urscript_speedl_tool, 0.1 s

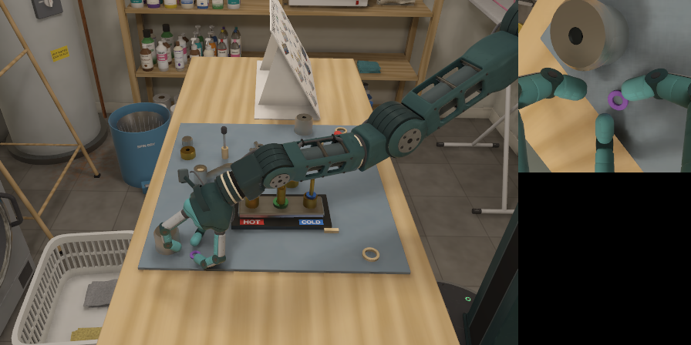R -132 659 624, -42 90 -11, 87 44 23, 35, tips 0 -26 137, 22 13 136, -22 13 137. Base. Camera 680, 0 60 80, 100 -1 0

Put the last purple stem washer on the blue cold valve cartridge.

speedl(in_tool([0.000, 0.010, 0.026, 0.00, 0.00, 0.00]), a=5)
rq_move(204)
set_thumb([0.000, 0.025, 0.000])
set_index([-0.019, -0.012, 0.000])
set_middle([0.027, -0.013, 0.000])
set_base([0.000, 0.000, 0.00])
